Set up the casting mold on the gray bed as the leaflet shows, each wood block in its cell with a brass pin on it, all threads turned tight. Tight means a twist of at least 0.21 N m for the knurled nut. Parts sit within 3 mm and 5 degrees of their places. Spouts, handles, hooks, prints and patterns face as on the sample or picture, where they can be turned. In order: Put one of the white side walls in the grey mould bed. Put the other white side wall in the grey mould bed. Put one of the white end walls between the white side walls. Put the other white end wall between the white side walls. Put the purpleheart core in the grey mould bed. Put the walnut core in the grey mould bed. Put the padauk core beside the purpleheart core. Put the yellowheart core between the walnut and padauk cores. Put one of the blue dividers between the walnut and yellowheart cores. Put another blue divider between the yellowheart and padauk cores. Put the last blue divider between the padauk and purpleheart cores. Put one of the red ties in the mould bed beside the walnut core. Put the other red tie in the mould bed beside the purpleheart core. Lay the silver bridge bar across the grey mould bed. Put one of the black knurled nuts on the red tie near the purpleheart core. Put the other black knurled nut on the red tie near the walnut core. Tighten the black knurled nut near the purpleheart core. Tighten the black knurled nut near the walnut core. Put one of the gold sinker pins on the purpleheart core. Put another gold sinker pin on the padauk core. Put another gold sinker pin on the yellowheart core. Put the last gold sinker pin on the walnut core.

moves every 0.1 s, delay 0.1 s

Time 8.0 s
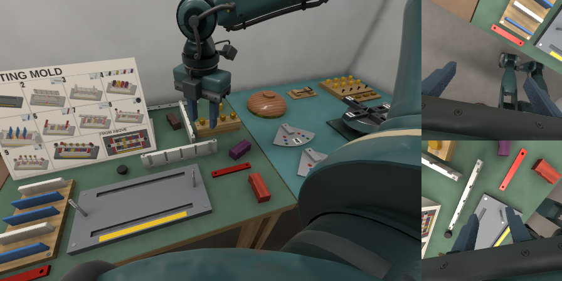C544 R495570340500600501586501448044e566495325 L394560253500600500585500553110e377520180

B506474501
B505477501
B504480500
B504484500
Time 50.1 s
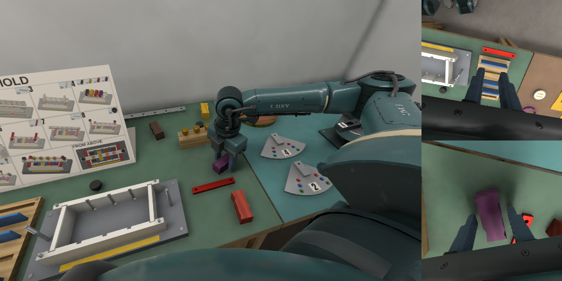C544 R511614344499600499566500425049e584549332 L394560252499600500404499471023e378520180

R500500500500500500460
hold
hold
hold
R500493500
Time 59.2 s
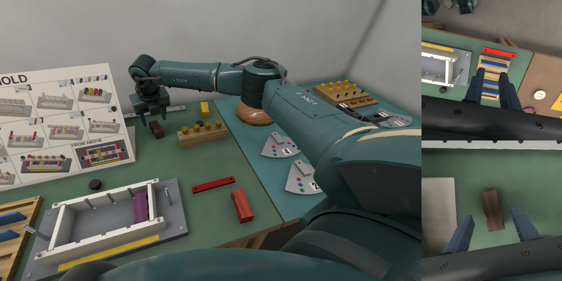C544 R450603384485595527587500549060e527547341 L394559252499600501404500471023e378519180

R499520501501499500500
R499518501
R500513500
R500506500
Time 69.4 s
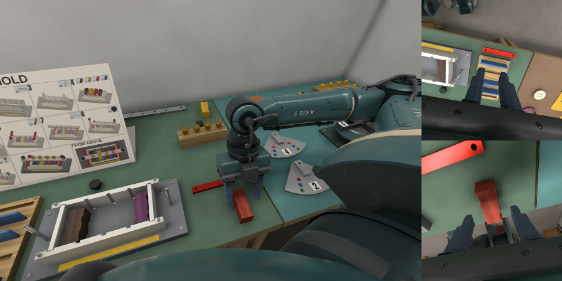C544 R520606307507595470598500522060e590550328 L394559252499600500404500471023e378519180

R500513500
R500506500
R500502500
hold
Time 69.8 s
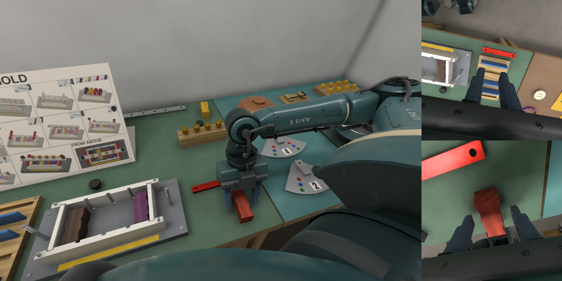C544 R520612307507595470598500522060e590551328 L394559252499600500404500471023e378519180

R500500500500500500460
R500500500500500500460
R500500500500500500460
R500500500500500500460
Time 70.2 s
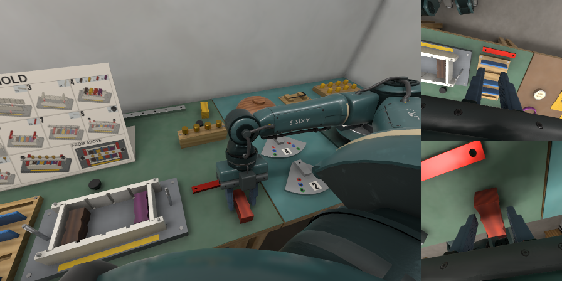C544 R520612307507595470598500522044e590551328 L394559252499600501404500471023e378519180

R500500500500500500461
hold
hold
hold
R500492500
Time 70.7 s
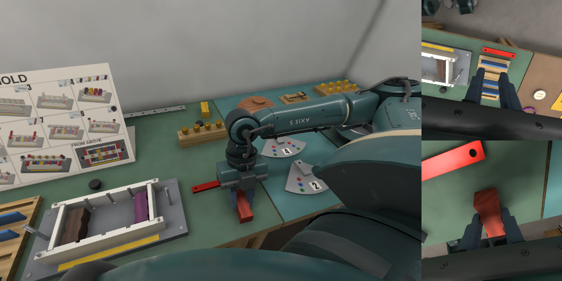C544 R520612307507595470598500522032e590551328 L394559252499600500404500471023e378519180

R499482500
R497467500
R493454499
R479450498
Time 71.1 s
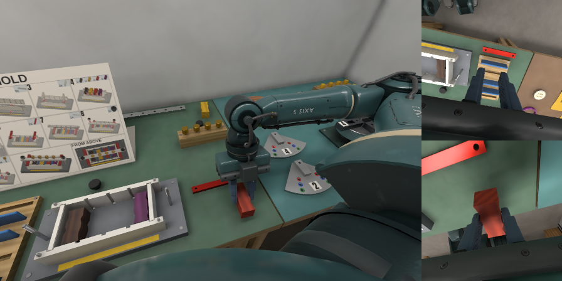C544 R519605307507595470598500522032e590548328 L394559252499600500404499471023e378519180

R463455496500499500500
R448469495
R439482493500498500500e428495525
R435489492e426494518
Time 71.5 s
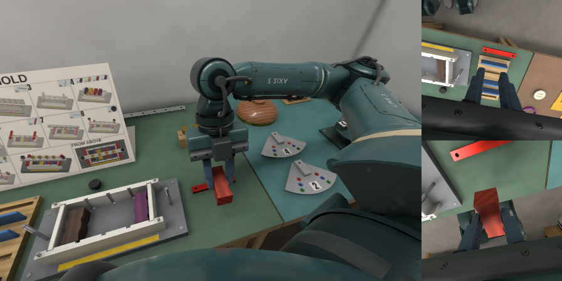C544 R501585306508595471597499523032e573545338 L394559252499600500404499471023e378519180

R434492492500498501500e429495510
R434493492e430496502
R434493492500498501500e433494496
R435498492
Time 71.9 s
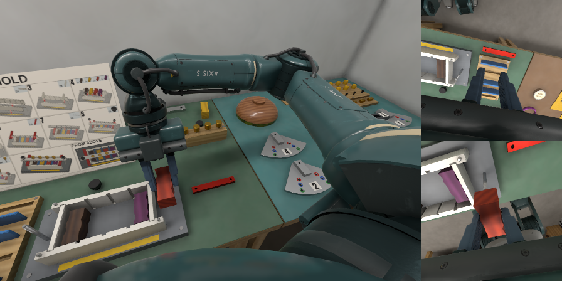C544 R473582302509595471596499526032e541543343 L394559252499600500404499471023e378520180

R438504493500499501500
R452518495500499501500
R468530497500499501500
R483529499
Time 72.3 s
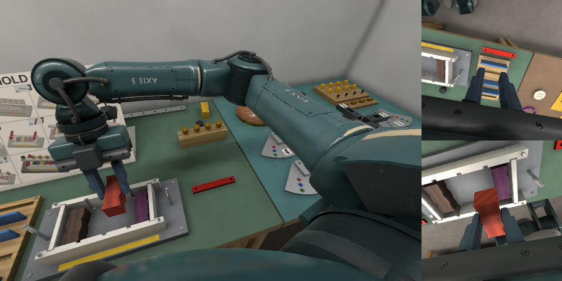C544 R452584300510595471596499528032e517543338 L394559252499600500404499471023e378519180

R494522500
R499512501
hold
hold
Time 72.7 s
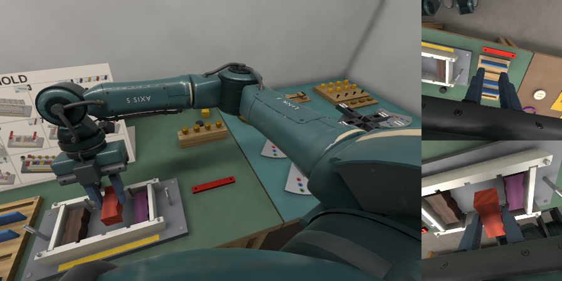C544 R447593299509595471596500529032e514547336 L394559252499600500404499471023e378519180

R500500500
R500501500
R500507500
R499514499
R499523499
R500529499
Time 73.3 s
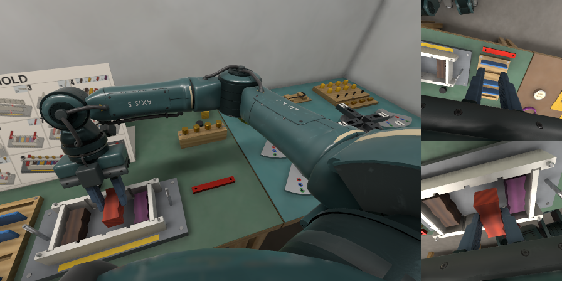C544 R447596299509595471596500528032e514549336 L394559252499600500404500471023e378519180

R500525500
R500516500
R500507500
R501502500500500500510
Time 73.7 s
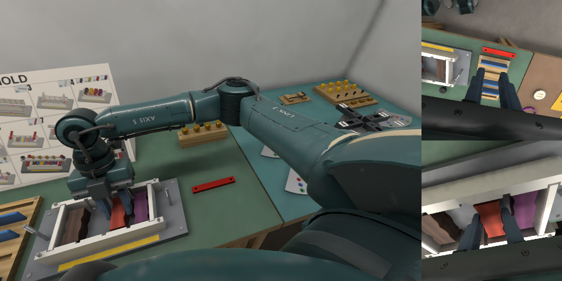C544 R447606299509595471596500529032e514554335 L394559252499600500404500471023e378519180

R500500500500500500504
R500500500
hold
hold
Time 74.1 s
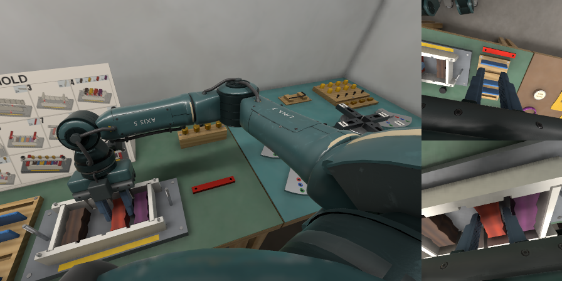C544 R447607299509595471596500529036e514554335 L394559252499600500404500471023e378519180

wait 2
R500493501
R500484502
R502471506
R505462512502501500500
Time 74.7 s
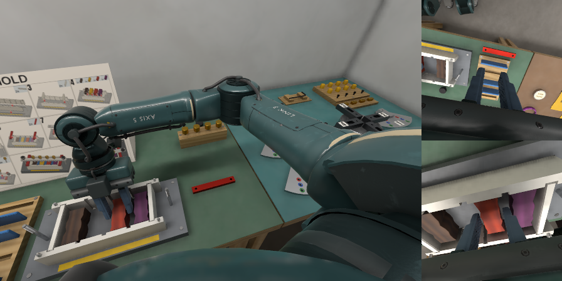C544 R447604300509595471596500529036e514553335 L394559252499600500404500471023e378519180

R511464527504501501500
R517474541506502501524
R522488553508503501500
R523499558509502501500
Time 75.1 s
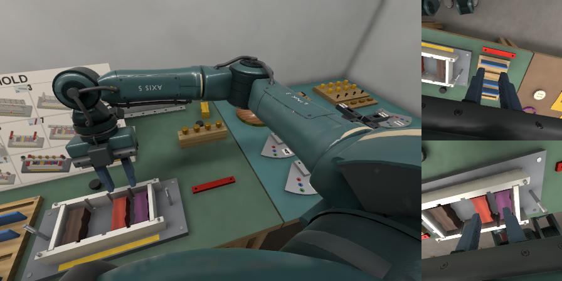C544 R452589311507597476596500527037e521544339 L394559252499600501404500471023e378519180

R524505560510502500500
R525505561510503500500
R525505561510503501500
R524505560509503502500
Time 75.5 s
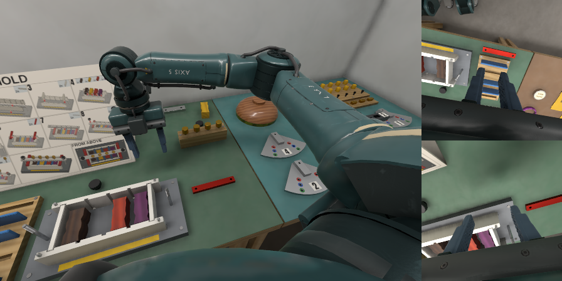C544 R461590333506599488597497523060e534542342 L394559252499600501404500471023e378519180

R524505560509503502500
R524505560510503501500
R524505561510503501500
R524505560510503502500
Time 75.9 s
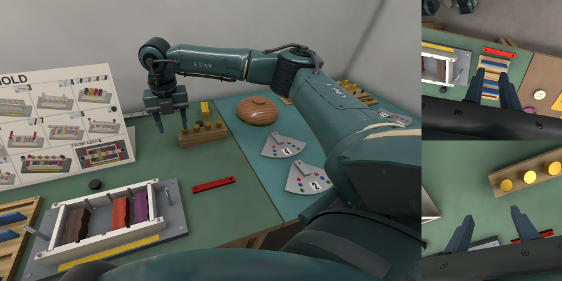C544 R473592363503600503598497518060e544542343 L394559252499600501404500471023e378519180

R524505559510503502500
R524505560509503502500
R524505560509502502500
R523506559510502503500
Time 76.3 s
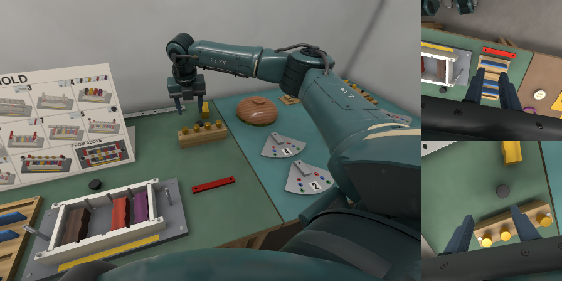C544 R483594385501599515599497513060e549542343 L394559252499600501404500471023e378519180

R521510553509503503500
R517514544507502502500
R510516528505501501500
R503515512
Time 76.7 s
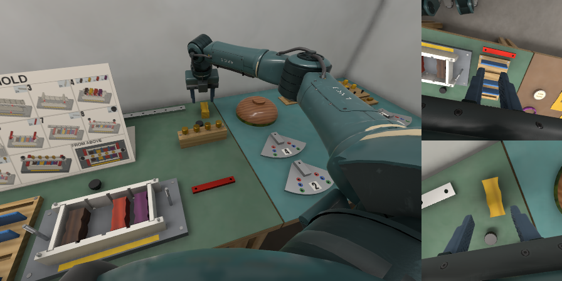C544 R494598412498596528600499509060e548544343 L394559252499600501404499471023e378519180

R500509504
hold
hold
hold
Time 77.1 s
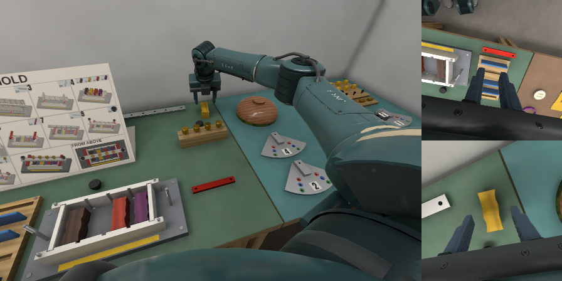C544 R495602415498595531600499509060e546546343 L394559252499600501404500471023e378519180

hold
hold
R499500499
hold
hold
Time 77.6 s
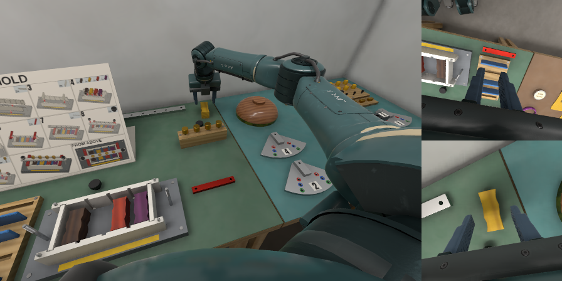C544 R495602415498595531600499509060e546546343 L394559252499600500404500471023e378519180

hold
R500504502
R499509503501500501500
R499516502
R499520502
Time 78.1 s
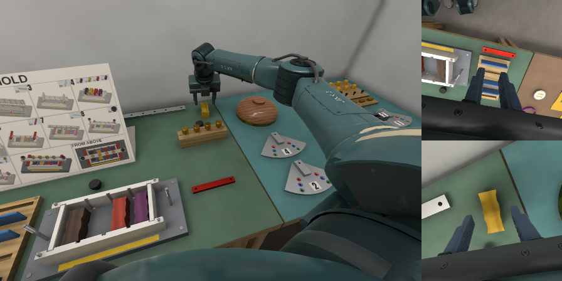C544 R495603415498595531600500509060e546547343 L394559252499600501404500471023e378519180

R499518501
R500513501
R500507500
hold
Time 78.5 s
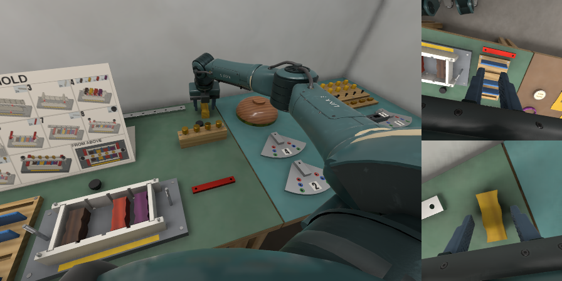C544 R494611416497595532600500509060e544550342 L394559252499600500404500471023e378519180

R500500500
R500499500500501500460
R500499500500501500460
R500500500500500500460
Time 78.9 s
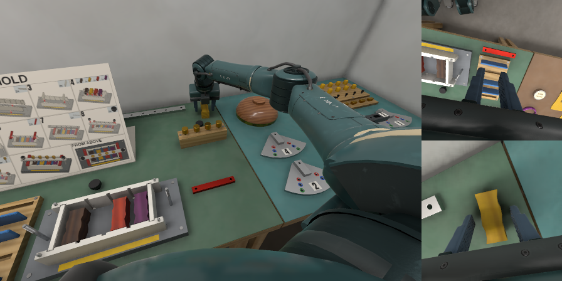C544 R494612416497595532600500508054e544551342 L394559252499600500404500471023e378519180

R500500500500499500460
R500500500500500500464
hold
hold
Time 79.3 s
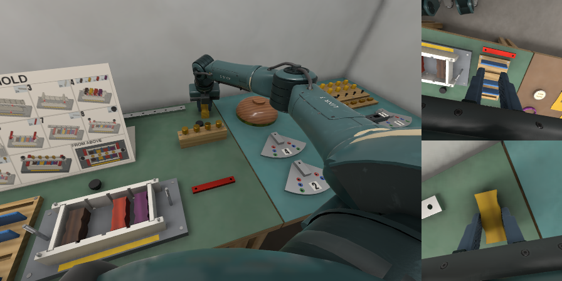C544 R494612416497595532600500509032e544551342 L394559252499600500404500471023e378519180

hold
R500493500
R500484499
R498469496
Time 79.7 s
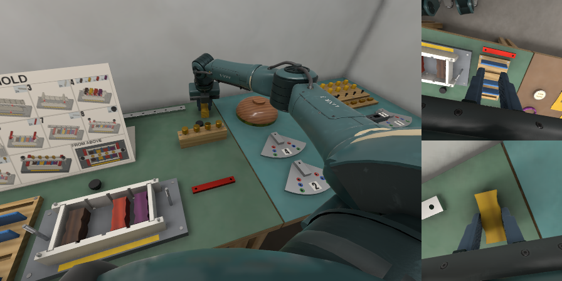C544 R494611416497595532600500508032e544550342 L394559252499600500404500471023e378519180

R494458489500499500500
R487458474
R481467460500498500500e516482500
R476480450500497500500
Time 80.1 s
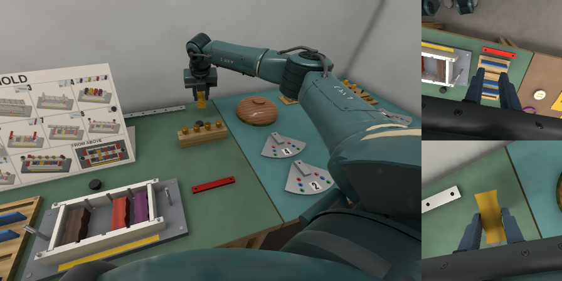C544 R491595410497595532600500509032e549543343 L394559252499600500404500471023e378519180

R474490445499497500500
R473495443499497500500
R472496442
R472497442499498500500
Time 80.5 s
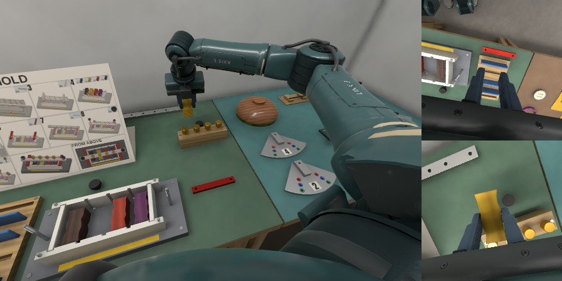C544 R480589387495595532599500513032e552539343 L394559252499600500404500471023e378519180

R472496441499497500500
R471496441500497500500
R472496443500497500500
R472496442499497500500
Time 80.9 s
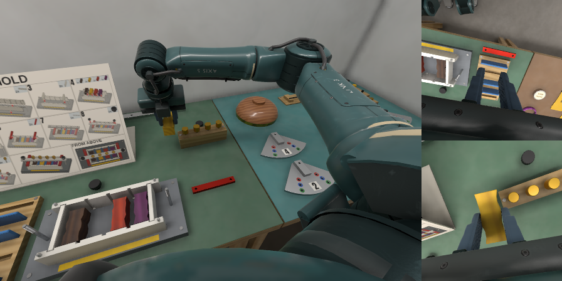C544 R468588362494595531599500517032e546539343 L394559252499600500404499471023e378519180

R472496442499497500500
R472496443500497500500
R472496443500497500500
R472495443499497500500
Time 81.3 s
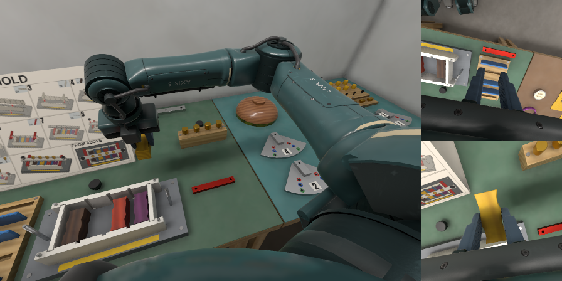C544 R454586334493595531598500522032e531537342 L394559252499600500404499471023e378519180

R472495443499497500500
R473497443500497500500
R474501444500497501500
R477509453
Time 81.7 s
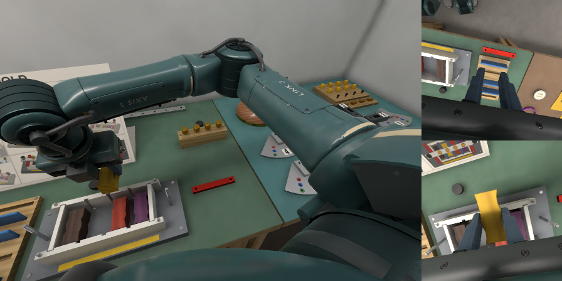C544 R442584310492595530597499526032e511536335 L394559252499600500404499471023e378519180

R482518463500498500500
R490520479
R496517491
R499509499
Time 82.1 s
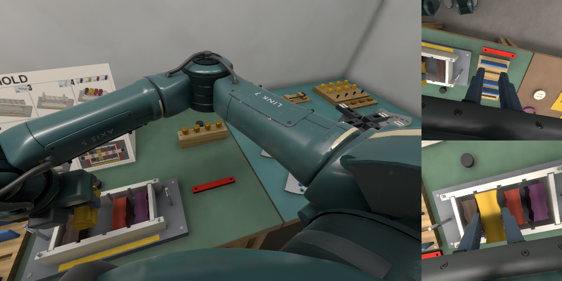C544 R436590297492595530596499528032e498539327 L394559252499600500404499471023e378519180

hold
hold
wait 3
R501500500
hold
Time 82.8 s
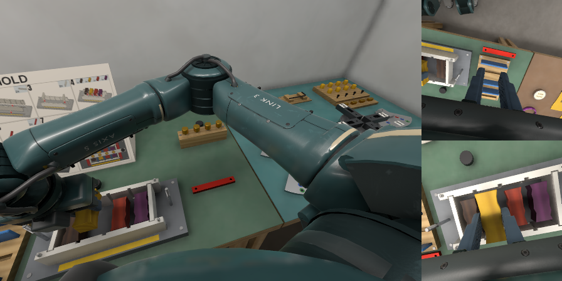C544 R436593296492595530596500528032e498540327 L394559252499600500404500471023e378519180

hold
hold
R500506500499500500500
R500514499
R500524499
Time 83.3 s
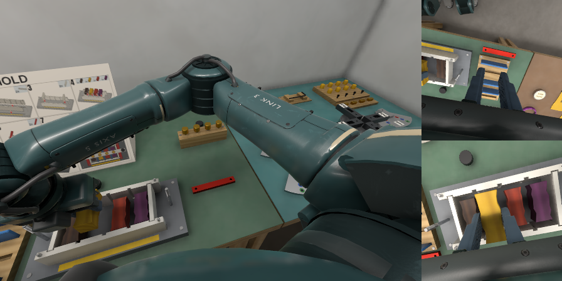C544 R436594296492595530596500528032e498541327 L394559252499600501404500471023e378519180

R499529499
R500525499
R500517500
R500508500
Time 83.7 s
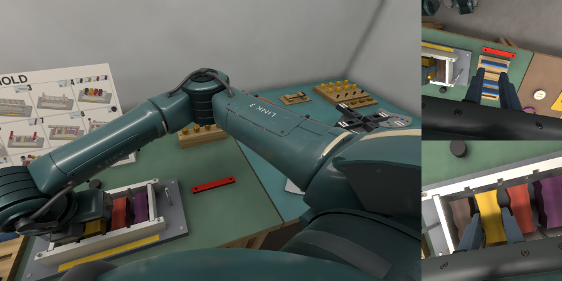C544 R436605296492595529596500528032e498546327 L394559252499600500404500471023e378519180

R500502500500499500510
R500500499499499500504
hold
hold
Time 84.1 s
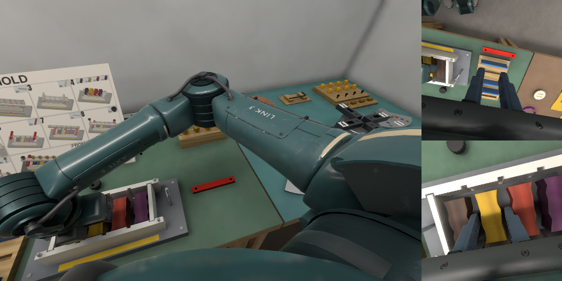C544 R436607296491595529596500529041e498547327 L394559252499600501404500471023e378519180

hold
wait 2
R500493501 L499503503500504500503
R501484501 L497507507500509500500
R504471502 L494512513500517500500
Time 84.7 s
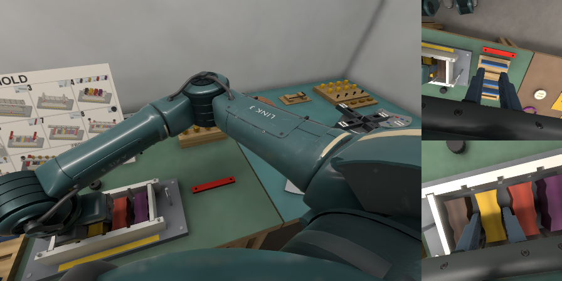C544 R436607296491595528596500529036e498547327 L394559253499600501404500472023e377519181

R509460505 L491518519500525500500
R520456510498501499500 L489522523500531500500
R533457515497500499500e531471518 L488525526501534500500
R543466520496500499500e544471522 L488526527501535500500e497497522
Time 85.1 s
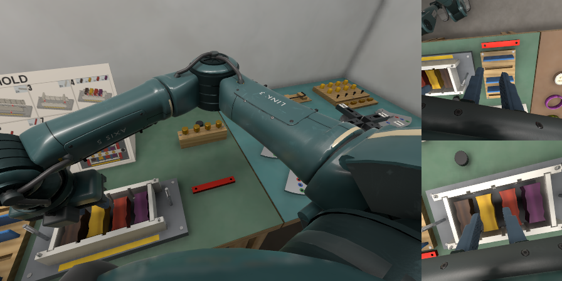C544 R439593297491596528596500529036e503538330 L391566259500600500400500501026e376518187

R550474523495500498500e553481522 L488526527501536500500e497497524
R553480524495500498500 L488525527501537500500
R554482524495500498500 L487526526500536500500
R555481524495501497500 L487528526500536501500
